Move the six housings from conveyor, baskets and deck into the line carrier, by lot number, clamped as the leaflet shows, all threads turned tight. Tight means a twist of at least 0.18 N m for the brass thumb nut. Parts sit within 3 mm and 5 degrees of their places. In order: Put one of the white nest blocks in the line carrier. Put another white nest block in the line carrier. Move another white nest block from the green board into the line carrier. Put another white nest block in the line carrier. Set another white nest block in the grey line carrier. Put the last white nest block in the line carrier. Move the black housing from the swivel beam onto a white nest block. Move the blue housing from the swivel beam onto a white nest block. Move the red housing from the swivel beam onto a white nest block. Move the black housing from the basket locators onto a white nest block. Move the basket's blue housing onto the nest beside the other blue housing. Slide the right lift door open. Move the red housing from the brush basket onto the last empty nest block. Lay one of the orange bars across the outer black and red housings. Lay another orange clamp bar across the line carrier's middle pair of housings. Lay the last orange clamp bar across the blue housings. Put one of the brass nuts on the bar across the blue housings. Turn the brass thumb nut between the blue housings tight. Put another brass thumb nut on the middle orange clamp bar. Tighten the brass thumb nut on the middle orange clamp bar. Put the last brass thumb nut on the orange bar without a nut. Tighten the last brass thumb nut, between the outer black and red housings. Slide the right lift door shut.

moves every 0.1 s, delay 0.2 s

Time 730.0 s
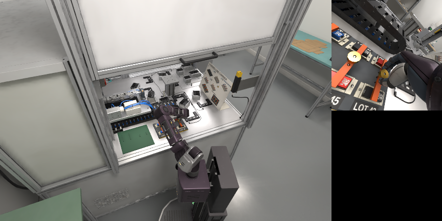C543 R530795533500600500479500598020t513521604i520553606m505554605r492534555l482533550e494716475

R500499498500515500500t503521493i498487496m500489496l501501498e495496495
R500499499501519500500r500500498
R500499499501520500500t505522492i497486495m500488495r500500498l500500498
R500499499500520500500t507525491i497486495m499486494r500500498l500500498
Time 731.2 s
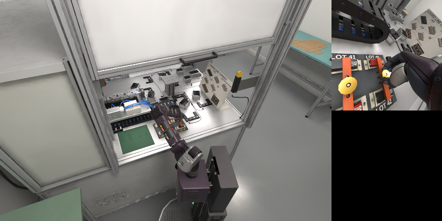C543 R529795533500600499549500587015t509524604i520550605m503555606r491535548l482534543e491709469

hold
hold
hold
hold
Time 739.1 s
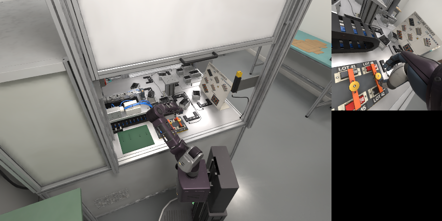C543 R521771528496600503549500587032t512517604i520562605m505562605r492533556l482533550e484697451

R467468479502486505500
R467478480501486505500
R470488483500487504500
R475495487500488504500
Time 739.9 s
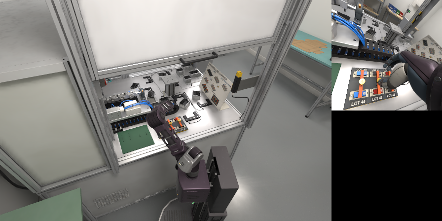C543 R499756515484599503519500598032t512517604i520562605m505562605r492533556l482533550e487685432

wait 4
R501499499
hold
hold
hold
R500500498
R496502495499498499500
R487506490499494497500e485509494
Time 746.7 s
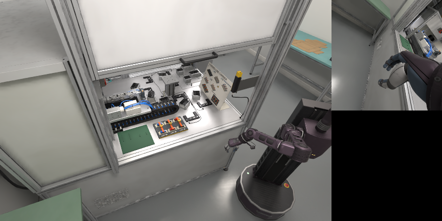C543 R619774441499600499400499500032t512517604i520562605m505562605r492533556l482533550e692715402

B446510538
B449509536
B452509534
B455509532
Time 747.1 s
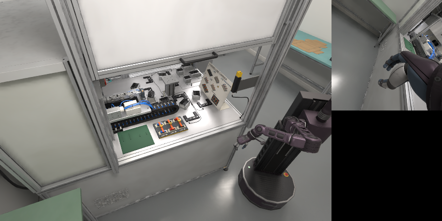C543 R634774446499600499401499489032t512517604i520562605m505562605r492533556l482533550e708715413

B458508530
B461507528
B465507526
B468506523
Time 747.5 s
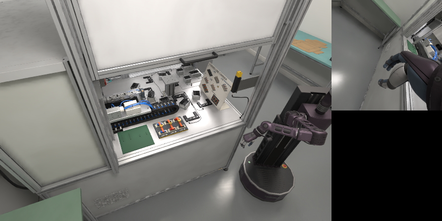C543 R646774451500600499402499479032t512517604i520562605m505562605r492533556l482533550e724715426

B471505520
B475505518
B479505515
B483504512
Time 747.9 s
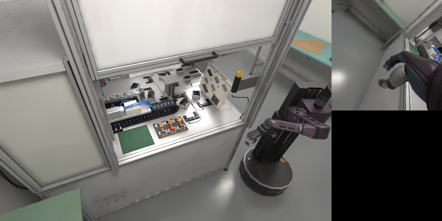C543 R655774456500600498404499472032t512517604i520562605m505562605r492533556l482533550e734715436

B486503510
B490502508
B494501504
hold
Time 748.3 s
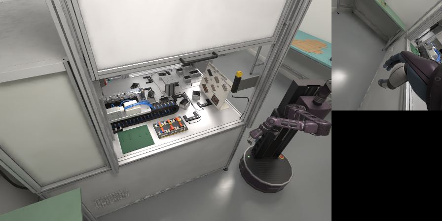C543 R660774459500600498405499468032t512517604i520562605m505562605r492533556l482533550e740715443

B498501502
B495504504
B491507506
B488509509
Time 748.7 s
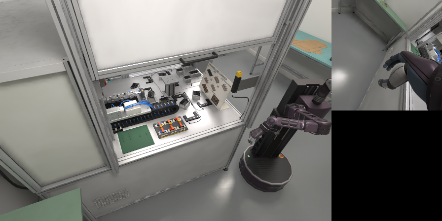C543 R661774459500600499405499468032t512517604i520562605m505562605r492533556l482533550e741715443

B485511512
B481513515
B477515517
B474518519
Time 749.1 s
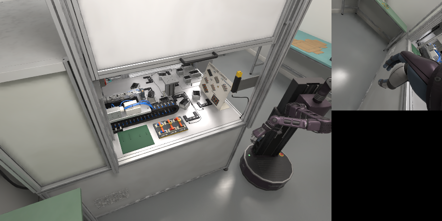C543 R668774461500600499406499465032t512517604i520562605m505562605r492533556l482533550e750715449

B472520522
B468522524
B465524527
B462526529
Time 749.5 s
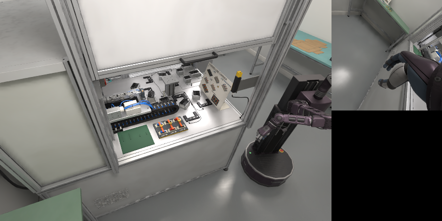C543 R680774465500600499409499459032t512517604i520562605m505562605r492533556l482533550e764715459

B459528530
B456530532
B455531534
B452532537
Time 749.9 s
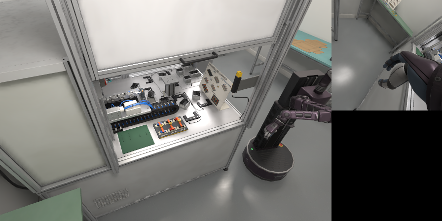C543 R696774472500600499412499452032t512517604i520562605m505562605r492533556l482533550e777715471

B450533537
B448535539
B446537541
B443538543
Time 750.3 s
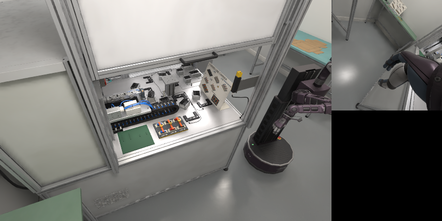C543 R719774486500600499419499441032t512517604i520562605m505562605r492533556l482533550e803715497

B442539543
B442539543
B440540545
B439540546
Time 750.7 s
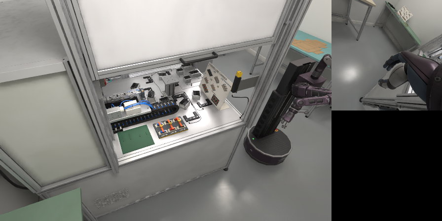C543 R739774500500600498426499433032t512517604i520562605m505562605r492533556l482533550e819715518

B439540546
B439541545
B437542547
B438541546
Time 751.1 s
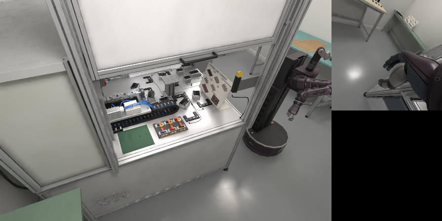C543 R763774524501600499438499422032t512517604i520562605m505562605r492533556l482533550e841715558

B438541546
B437541547
B438541547
B439540545
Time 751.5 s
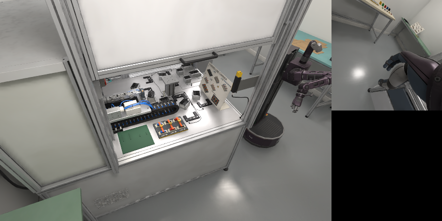C543 R780774545501600499448499415032t512517604i520562605m505562605r492533556l482533550e851715584

B440540544
B440540545
B442539544
B445537542
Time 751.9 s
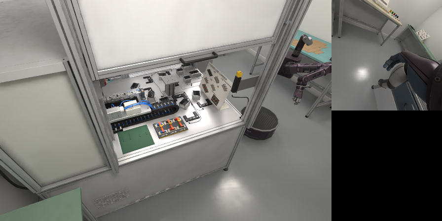C543 R796774575501600499462499408032t512517604i520562605m505562605r492533556l482533550e862715629

B446536540
B447535539
B450534537
B453532536
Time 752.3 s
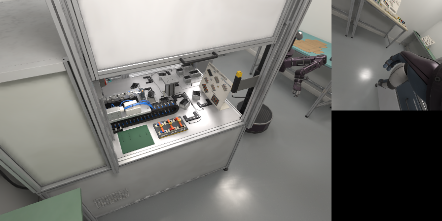C543 R807774601501600499474499403032t512517604i520562605m505562605r492533556l482533550e864715662

B455530534
B457529533
B459528531
B462526528
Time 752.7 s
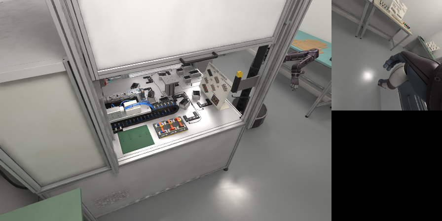C543 R812774621501600499483499401032t512517604i520562605m505562605r492533556l482533550e864715684

B465525526
B468523524
B472520522
B475517520
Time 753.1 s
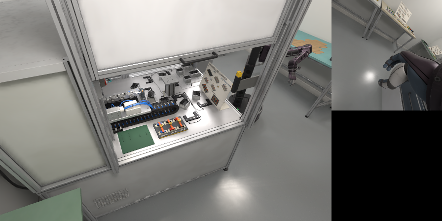C543 R815774642501600499493499400032t512517604i520562605m505562605r492533556l482533550e860715712

B478515517
B481513514
B484511512
B488509509
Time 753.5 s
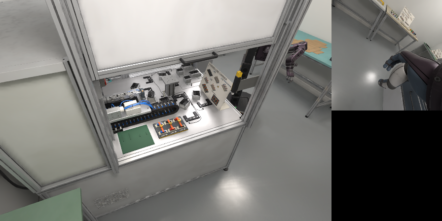C543 R816774654501600499499499400032t512517604i520562605m505562605r492533556l482533550e858715726

B491506506
B495504504
hold
hold
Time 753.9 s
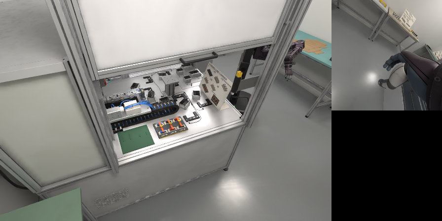C543 R816774660501600499501499400032t512517604i520562605m505562605r492533556l482533550e856715731

hold
hold
hold
hold
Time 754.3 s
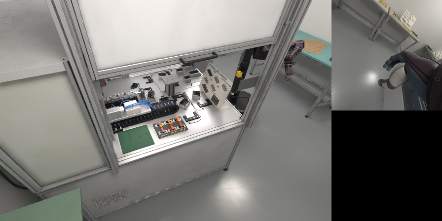C543 R817774660501600499502499400032t512517604i520562605m505562605r492533556l482533550e856715731

B499502501
B498506504
B497510506
B496514508
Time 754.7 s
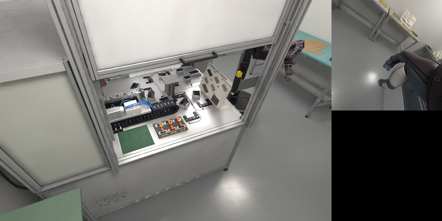C543 R817774660501600499502499400032t512517604i520562605m505562605r492533556l482533550e857715732

B494518510
B493522513
B492525516
B491529517
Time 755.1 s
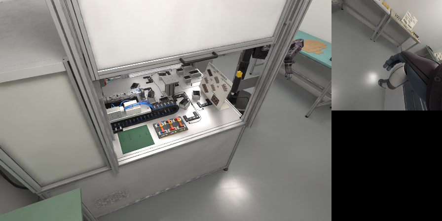C543 R821774669501600499505499400032t512517604i520562605m505562605r492533556l482533550e859715743

B489533519
B488536522
B487539524
B486543526
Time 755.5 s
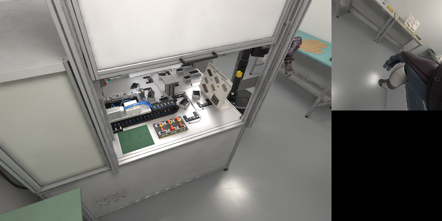C543 R827774682501600500509499400032t512517604i520562605m505562605r492533556l482533550e861715757

B485546527
B484549529
B483551531
B482553533
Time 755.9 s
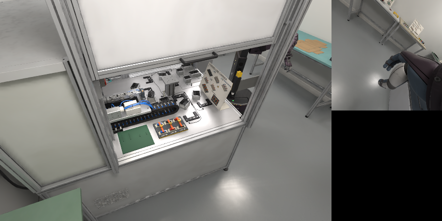C543 R837774709501600500518499402032t512517604i520562605m505562605r492533556l482533550e865715790

B481557534
B480559535
B479560536
B478563538
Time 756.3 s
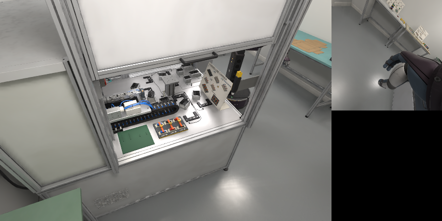C543 R846774740501600500528499404032t512517604i520562605m505562605r492533556l482533550e865715824

B478565539
B477566540
B476568541
B476568542
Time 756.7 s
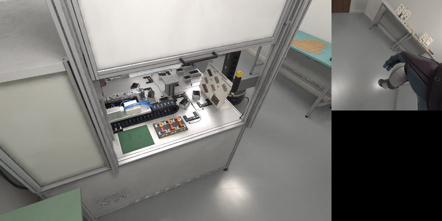C543 R851774771501600500538499407032t512517604i520562605m505562605r492533556l482533550e862715852

B477568542
B476570542
B475571542
B475571542
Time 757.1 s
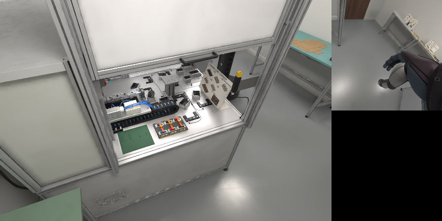C543 R853774817501600500551499414032t512517604i520562605m505562605r492533556l482533550e851715904

B476570543
B475571544
B476570542
B476571542
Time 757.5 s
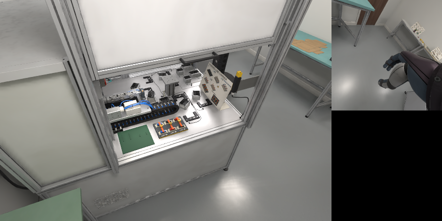C543 R849774859501600500561499421032t512517604i520562605m505562605r492533556l482533550e835715944

B476569542
B476569542
B477566540
B477565539
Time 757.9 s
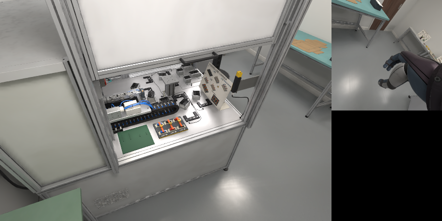C543 R840774899501600500571499430032t512517604i520562605m505562605r492533556l482533550e815715982

B478563538
B479563538
B480561537
B480558535
